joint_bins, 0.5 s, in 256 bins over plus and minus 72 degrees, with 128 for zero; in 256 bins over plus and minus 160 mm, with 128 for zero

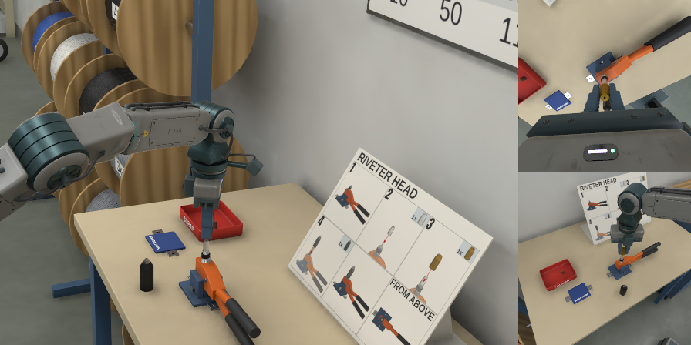R joints 28 52 44 61 -33 79 -125, 698 -84 994, 0 0 -100, -71 -71 0, 17. Torso joints 487. Camera -161 -1103 1703, 64 66 -40, 73 -68 6

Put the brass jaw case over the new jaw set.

128 130 127 132 127 122 129 1 128
